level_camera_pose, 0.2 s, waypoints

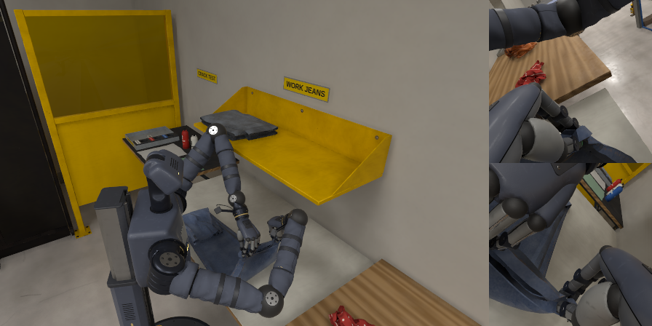R 137 880 1030, 4 99 16, -58 -11 81, 3, tips 16 33 124, 21 50 125, 5 52 126, -13 47 122, -28 49 110. L 7 884 938, -7 97 -25, -57 17 80, 0, tips 13 -36 125, 22 -48 125, 4 -52 126, -13 -49 122, -28 -50 110. Base. Camera 1832, 0 45 89, 100 -1 0
R534720507504599516442489581003t500500500i500500500m500500500r500500500l500500500 L502721484493597475443517580000t500500500i500500500m500500500r500500500l500500500 B500500500

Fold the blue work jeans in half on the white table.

R535720504503599515440490579000t503529488i498481492m499491495 L502721482493596475443517580001t506467485i497516492m500511495r500501499l501500500 B500500517
